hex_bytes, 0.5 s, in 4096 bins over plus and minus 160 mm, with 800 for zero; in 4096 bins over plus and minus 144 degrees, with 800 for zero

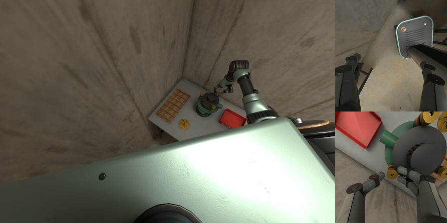R 376 665 472, 0 100 1, -100 0 -8, 27, tips 0 -23 146, 12 22 146, -12 21 147. L -273 813 -107, 0 100 0, 100 0 -4, 126, tips 0 75 146, 12 -74 147, -12 -74 147. Base. Camera 867, 0 90 44, 100 0 0

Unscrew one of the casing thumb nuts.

80C8037FC805804B5CC5F80080080080080D80080080E800800800800800800800000800800800800800800800800800800800800
